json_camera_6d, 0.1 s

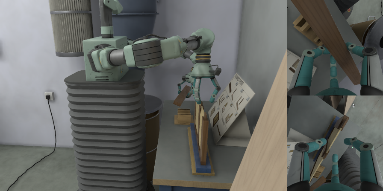R 241 16 968, 2 99 12, -99 1 12, 54, tips 0 -35 146, 30 17 147, -31 18 147. L 264 -4 1494, -31 88 36, -90 -40 19, 34, tips 0 37 146, 13 -14 143, -12 -14 143. Base. Camera 600, -2 -95 -31
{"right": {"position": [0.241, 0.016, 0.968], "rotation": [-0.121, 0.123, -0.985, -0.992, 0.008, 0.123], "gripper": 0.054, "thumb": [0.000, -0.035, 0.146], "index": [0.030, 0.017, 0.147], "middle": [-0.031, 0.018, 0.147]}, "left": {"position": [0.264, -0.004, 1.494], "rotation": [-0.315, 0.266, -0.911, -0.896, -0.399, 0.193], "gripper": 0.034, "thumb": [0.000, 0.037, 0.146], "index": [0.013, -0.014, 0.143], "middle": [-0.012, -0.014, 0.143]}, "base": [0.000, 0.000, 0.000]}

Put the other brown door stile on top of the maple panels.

{"right": {"position": [0.241, 0.016, 0.968], "rotation": [-0.121, 0.123, -0.985, -0.992, 0.008, 0.123], "gripper": 0.054, "thumb": [0.000, -0.035, 0.146], "index": [0.031, 0.018, 0.147], "middle": [-0.031, 0.018, 0.147]}, "left": {"position": [0.252, -0.006, 1.467], "rotation": [-0.144, 0.301, -0.943, -0.923, -0.384, 0.018], "gripper": 0.020, "thumb": [0.000, -0.002, 0.127], "index": [0.014, 0.012, 0.135], "middle": [-0.011, 0.013, 0.134]}, "base": [0.000, 0.000, 0.000]}
